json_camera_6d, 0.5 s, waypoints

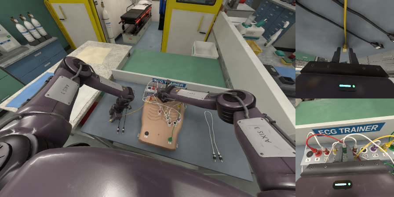R 145 -74 820, 21 -29 93, 97 20 -15, 12. L -274 158 751, -53 66 53, 37 75 -56, 26. Base. Camera 718, 0 -60 -80
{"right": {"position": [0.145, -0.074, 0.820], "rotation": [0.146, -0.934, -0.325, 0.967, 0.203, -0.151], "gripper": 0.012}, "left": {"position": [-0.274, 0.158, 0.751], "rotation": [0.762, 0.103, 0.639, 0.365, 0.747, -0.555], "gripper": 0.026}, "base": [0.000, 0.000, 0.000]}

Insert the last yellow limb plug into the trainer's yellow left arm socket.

{"right": {"position": [0.145, -0.061, 0.836], "rotation": [0.146, -0.933, -0.328, 0.967, 0.204, -0.150], "gripper": 0.000}, "left": {"position": [-0.273, 0.159, 0.754], "rotation": [0.762, 0.103, 0.640, 0.365, 0.747, -0.555], "gripper": 0.000}, "base": [0.000, 0.000, 0.000]}
